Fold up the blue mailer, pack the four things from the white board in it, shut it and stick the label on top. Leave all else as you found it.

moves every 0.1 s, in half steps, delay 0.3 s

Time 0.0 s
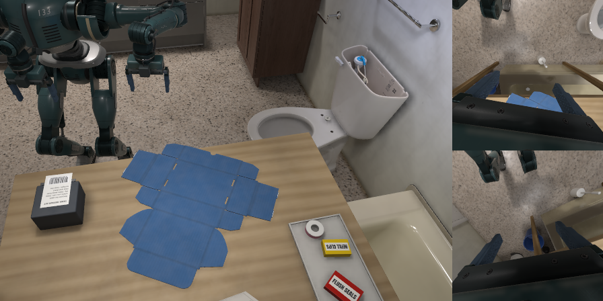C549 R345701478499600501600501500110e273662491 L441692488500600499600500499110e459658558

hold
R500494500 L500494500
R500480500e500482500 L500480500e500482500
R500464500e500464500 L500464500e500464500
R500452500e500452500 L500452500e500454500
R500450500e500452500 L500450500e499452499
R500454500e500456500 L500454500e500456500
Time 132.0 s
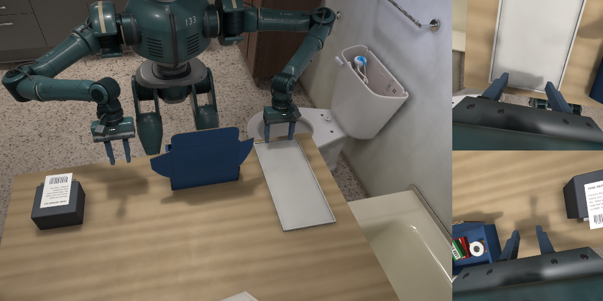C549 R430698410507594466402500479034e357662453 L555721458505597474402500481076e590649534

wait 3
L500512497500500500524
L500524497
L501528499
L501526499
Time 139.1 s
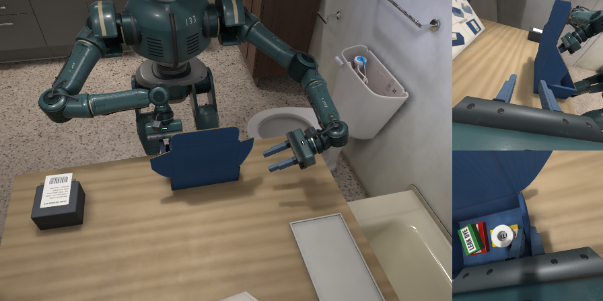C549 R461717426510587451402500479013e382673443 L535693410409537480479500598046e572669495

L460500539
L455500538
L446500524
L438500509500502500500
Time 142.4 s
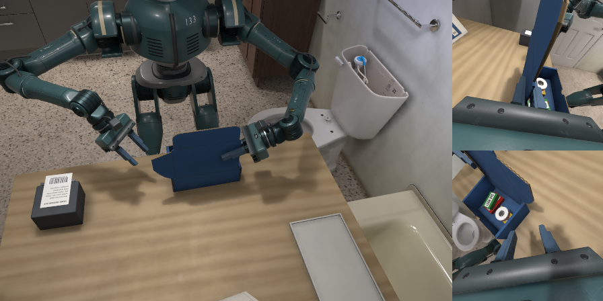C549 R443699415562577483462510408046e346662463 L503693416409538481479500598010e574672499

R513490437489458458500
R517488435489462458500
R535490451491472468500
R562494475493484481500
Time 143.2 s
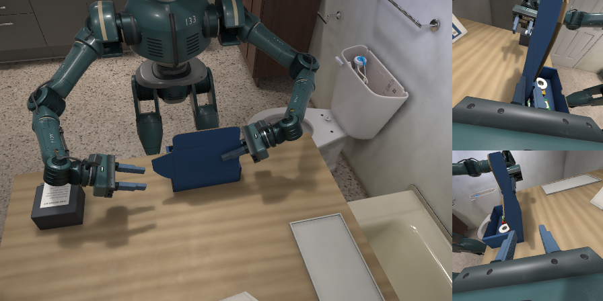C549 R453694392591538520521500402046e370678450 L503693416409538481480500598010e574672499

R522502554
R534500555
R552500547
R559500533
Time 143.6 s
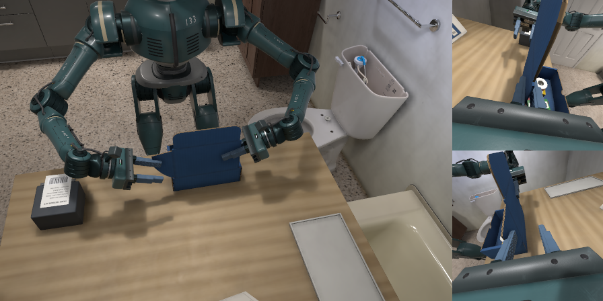C549 R462694400591538519520500402045e371680450 L504693416409538482480500598010e574672499

R561500525
R563500519
R549500511
R523500504
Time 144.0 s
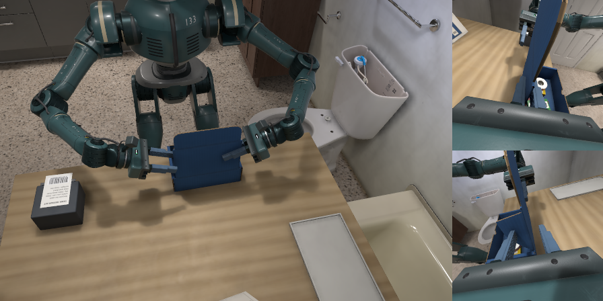C549 R472694408590538520521500402046e370682451 L504693416409538481479500598010e574672499

hold
hold
R500500500499500499460 L499500501500500500534
R499500501499500499460
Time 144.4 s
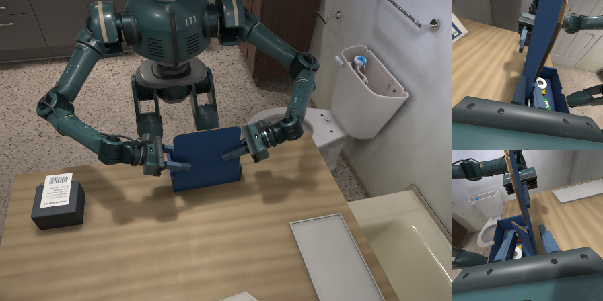C549 R480694410590538520521500402046e375683449 L504693416409538481479500598010e574672499

R499500501500502500460
R499500499500502500465
R500500500500500500500 L506500500
L530498505
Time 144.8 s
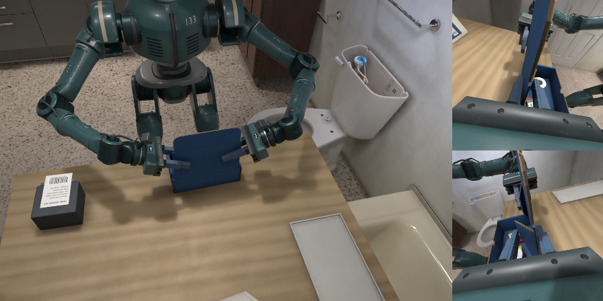C549 R479694411591537519521500402031e375683449 L503693416409538481479500598024e575672499

L553498512
L567496514
L567494514
R498500506490500499500 L567486512502500491500
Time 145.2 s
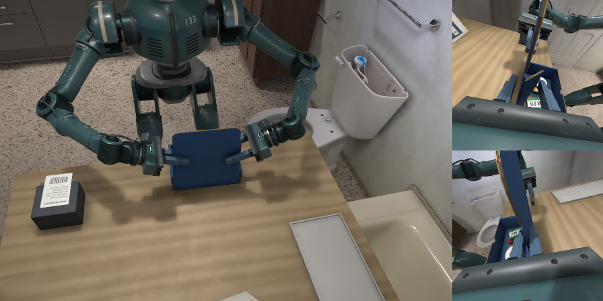C549 R479694411591537519521500402008e374683450 L507693417409538481479500598044e575672500

R497502513480500496500 L563474508507500477500
R495502517476500494500 L548450494510500455500
R495502517476500494500 L528434487512502438500
R495504514476500494500 L496430486514500430500
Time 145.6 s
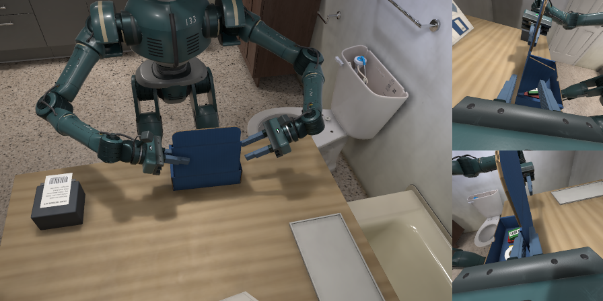C549 R479694411591538517521495402008e374683450 L522690420411542481479500598044e579670505

R495504514474498493500 L467434495513498428500e460394446
R495506514473498495500e480504514 L441442503512498433500
R495506514476500494500 L425452509509498439500
R496504510484500497500 L418468508508498446500
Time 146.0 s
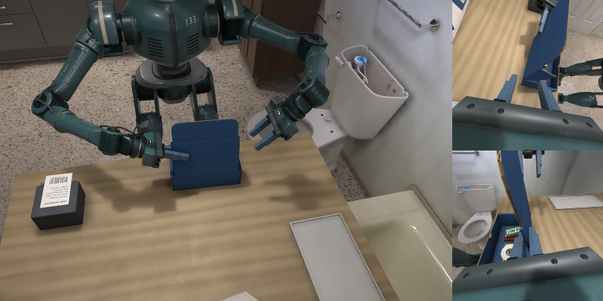C549 R479695415593537510520476405008e369685453 L525677418439578487479500598044e577653498

L421482505508498451500
L422492503509500457500
L428502506508500461500
L452514521504500477500
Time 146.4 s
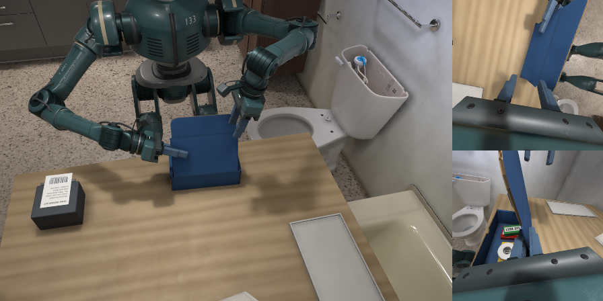C549 R478695417594535505519462409008e365686456 L509668419479597492479503598044e564634487

L477524535
L492534539
L492544536
L493554526
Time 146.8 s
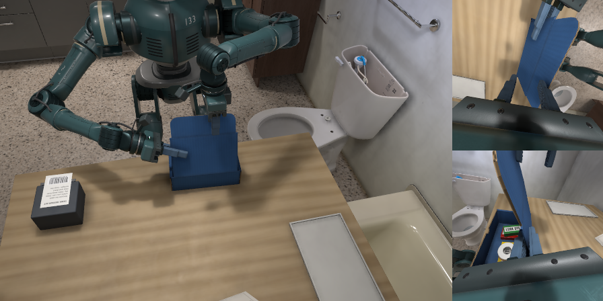C549 R478696418594535505519462409008e365686456 L497670423502600496479504598043e547626478

L495558514
L499554504
L500550497
L501548496
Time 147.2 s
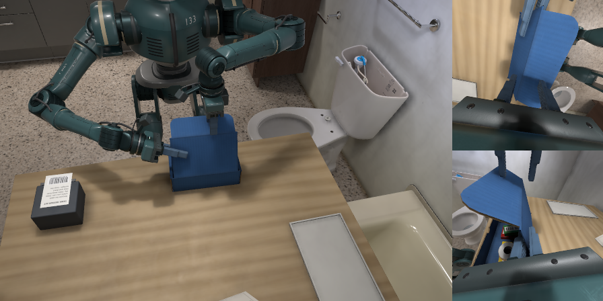C549 R478696418593535506520462410008e365686456 L495678429501600497479504598044e552629480

R501498501500500497500 L500546497497500500500
R499500507488500495500 L499540507487500497500
R498504514477502493500 L497536519476500494500
R498508517470502492500 L496534526468502493500
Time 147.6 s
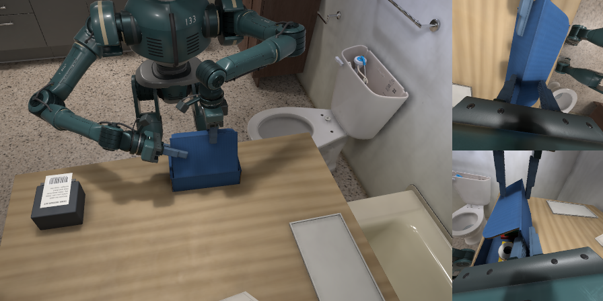C549 R478696418593535505520462410008e365686456 L495687429501600496479504598045e553634479

R497508516468500491500 L496532526468502493500
R497510516468500491500 L496534523470500495500e513496512
R497510516468500491500 L494534522470500495500
R497512516468500491500 L496534520468500493500
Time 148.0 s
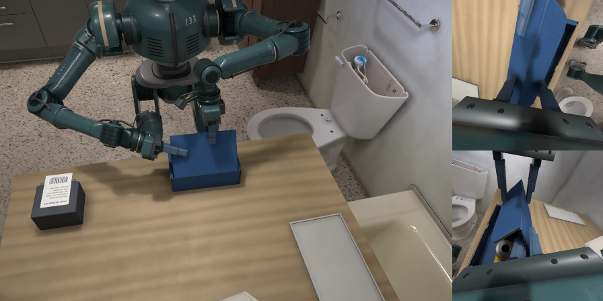C549 R477698421595532499518444419008e362688459 L495692432506597476480524595045e557634481

R498512514468500491500 L497536519468500493500
R498514511470500492500 L497536516470500495500
R498516511470500492500 L498536514470502495500
R498518511468500491500 L497538513468502493500
